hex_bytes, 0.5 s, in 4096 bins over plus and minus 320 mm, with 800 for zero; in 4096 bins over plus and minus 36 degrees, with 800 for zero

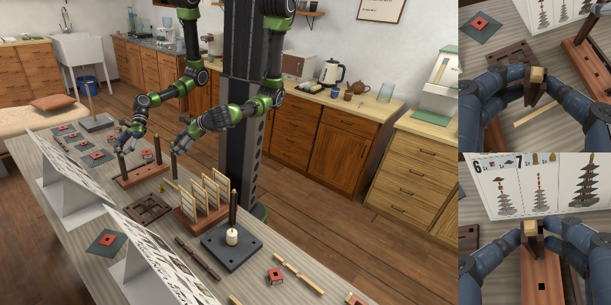R -443 622 949, -52 68 -51, -70 0 71, 18, tips 0 -19 145, 12 16 147, -12 16 147. L -194 545 871, -71 67 -20, -28 0 96, 15, tips 0 16 146, 12 -16 147, -12 -16 147. Base. Camera 795, 2 54 84, 100 -4 0

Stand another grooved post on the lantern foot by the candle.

800800800800800800FE380082B7EF8007EC7F68007EC7F7800800800800800800FFF800800800800800800800800800800800800
